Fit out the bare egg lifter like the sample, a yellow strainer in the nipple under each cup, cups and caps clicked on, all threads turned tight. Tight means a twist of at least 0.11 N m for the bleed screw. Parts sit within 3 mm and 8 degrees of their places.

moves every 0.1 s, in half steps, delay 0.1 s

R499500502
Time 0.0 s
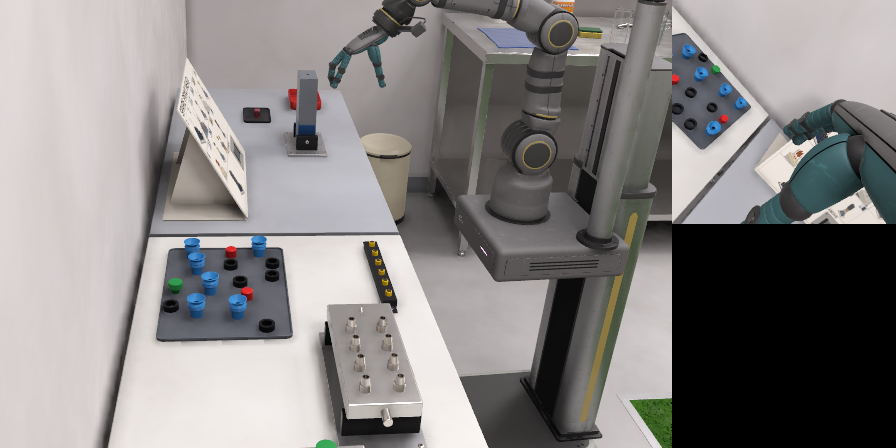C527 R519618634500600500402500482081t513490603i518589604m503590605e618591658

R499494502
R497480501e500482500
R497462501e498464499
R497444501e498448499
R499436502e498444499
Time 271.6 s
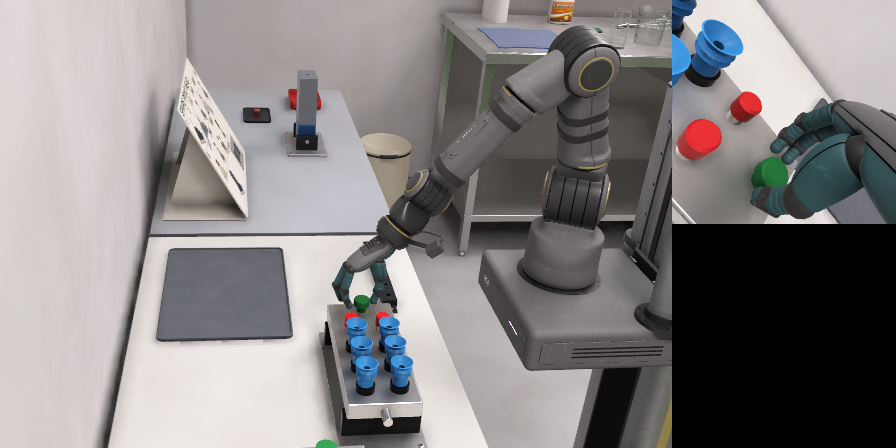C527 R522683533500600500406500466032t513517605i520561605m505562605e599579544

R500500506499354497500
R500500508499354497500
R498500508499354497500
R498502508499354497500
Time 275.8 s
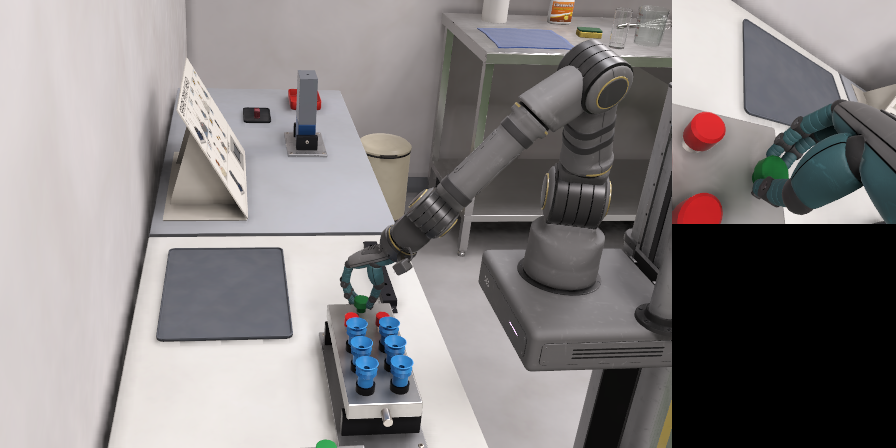C527 R522683534500600500419500559019t515522605i520553605m506554605e601582532

R498500506501646498500
R498500506501646498500
R499502504501646498500t500534485i498487495
R501502504503646499500
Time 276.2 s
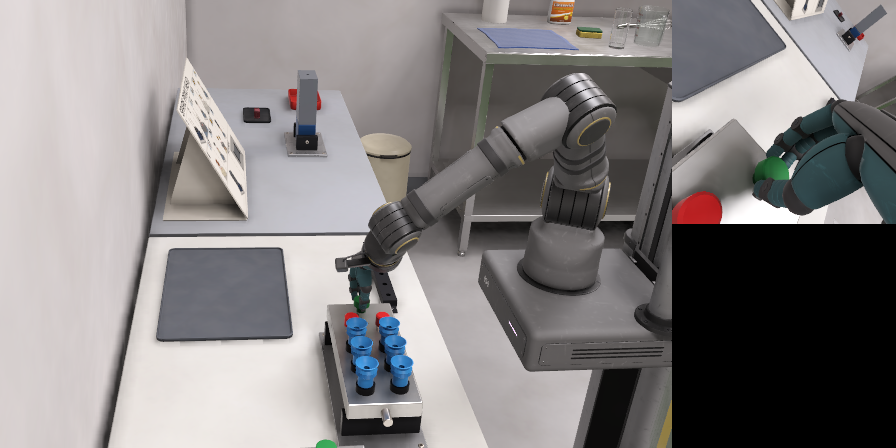C527 R522683534500600499490501599019t514522605i520552605m506554605e592592520

R501502504501620498500
R501500504501576498500
hold
Rt505533485m498485493
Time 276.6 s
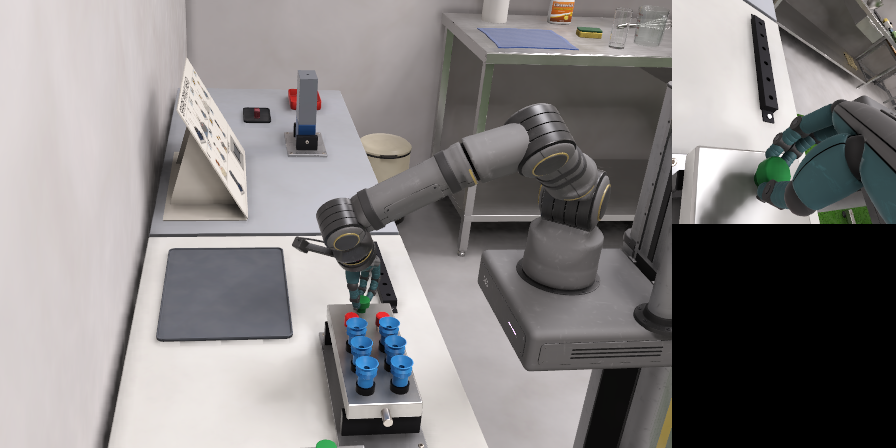C527 R522683534500600499557500582018t510523604i521552605m506555605e580602518

hold
hold
Rt502518495i498494498m500492497
Rt499500500i500499500m501500500
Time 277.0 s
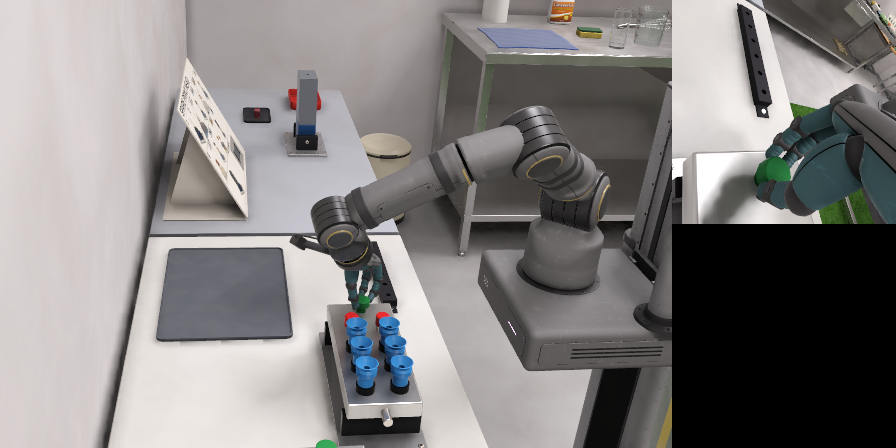C527 R522683534500600499562500579018t511523604i521552605m505555605e579603518

Rt499499500i500501500m501501500
Rt499499500i500502500m501502500
Rt499500499i500503500m500503500
Rt499499499i500503500m500503500
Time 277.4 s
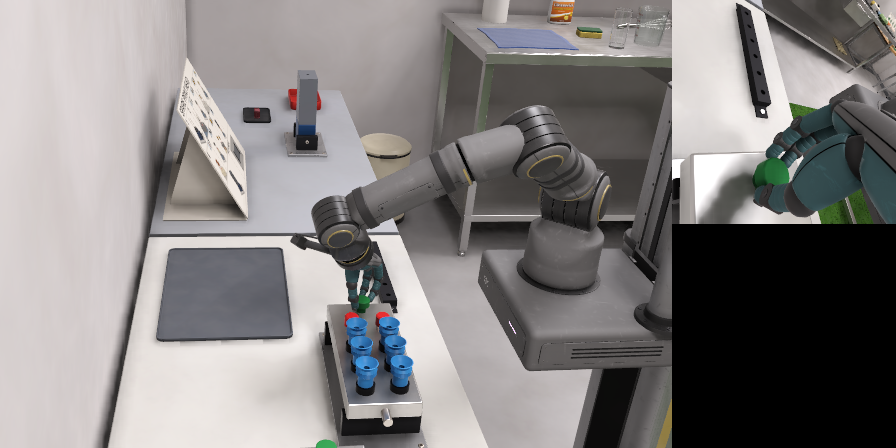C527 R522683534500600500562500579023t511519605i521553605m506556605e579603518

Rt500496499i500506500m500506500
Rt501496499i499506500m500503500
R497500501t502498500
Rt502500500
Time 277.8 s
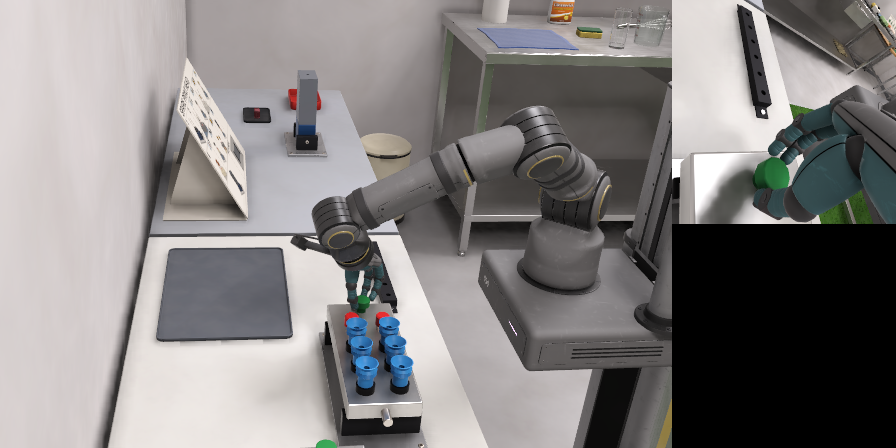C527 R522683534500600500561500579032t511516604i521559605m506562605e579603518

R497500501500476500500m499500500
R497498501500432500500t500502500
R500498500500388500500
R500498500500364500500
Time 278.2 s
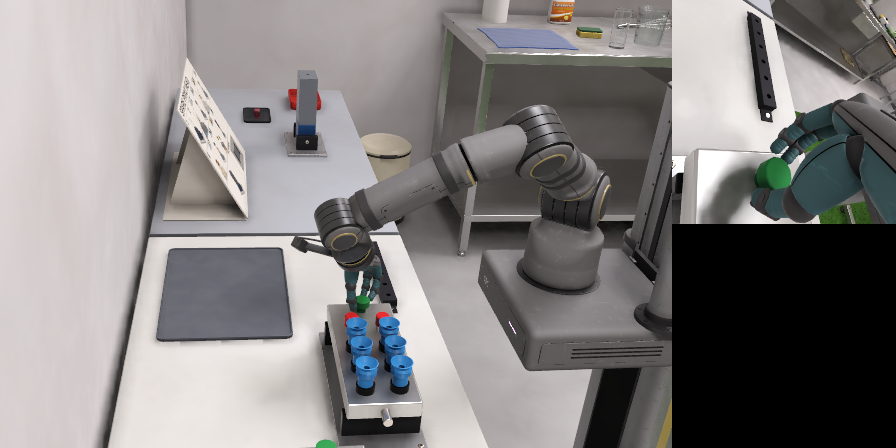C527 R522683534500600500551500586033t513516604i520561605m505562605e581602518

R500498500500354500500
R498498499500354500500
R498498499500352500500
R500500500500354500500
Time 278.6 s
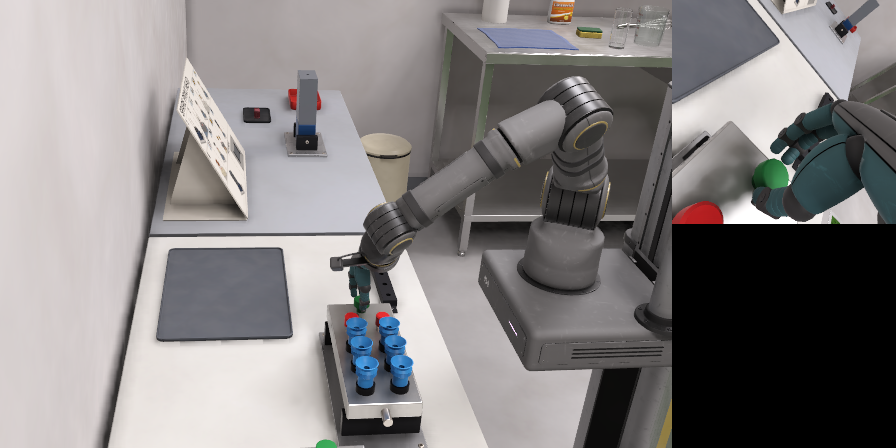C527 R521683534500600500475500597032t512517604i520561605m505562605e594591522

R501500498500354500500
R503502499500354500500
R503502499498356499500
R503502499498360499500t500501501
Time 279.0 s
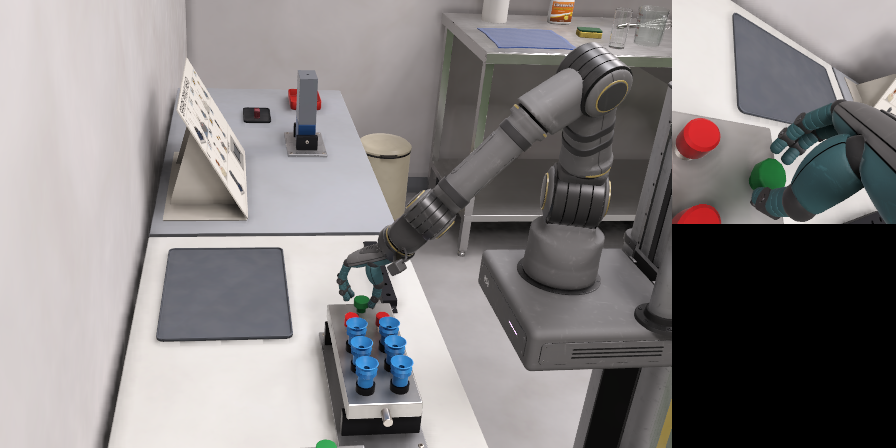C527 R521683534500600501411500546032t513516604i520561605m505562605e601581534

R501500498497362501500e476486562
R500498500497360501500
R501498503500358500500
R505500506501356498500t500500499
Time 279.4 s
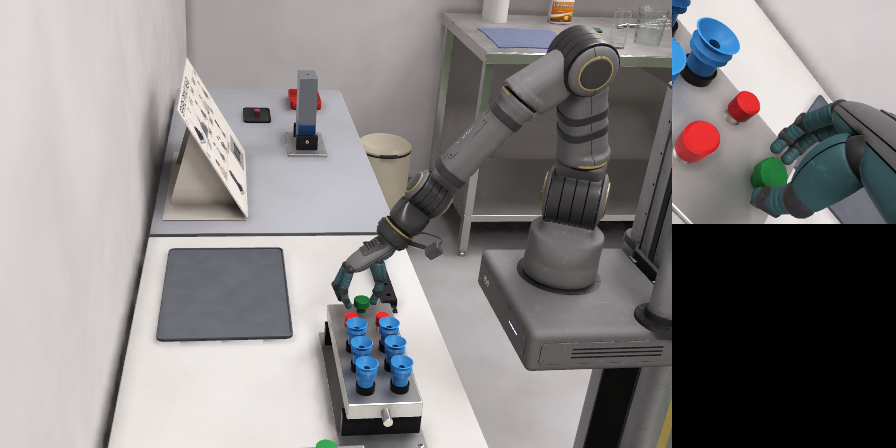C527 R521683533499600500405499469032t513517605i520561605m505562605e599578545

R502500507501354498500
R502500507499354497500
R500500506499354497500e400564466
R498502506499354497500
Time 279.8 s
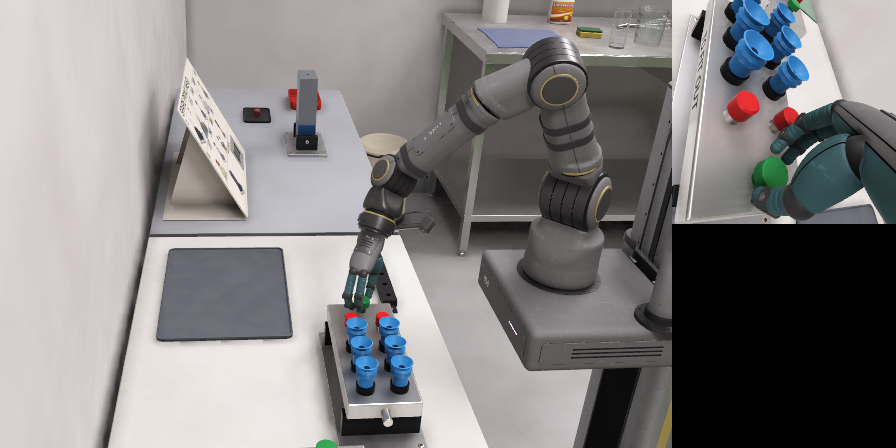C527 R522683533499600501459500409032t513517604i520561605m505562605e586584540

R498502506499354497500
R499502504501354498500
R501500504501354498500
R499500504500354500500e461558471
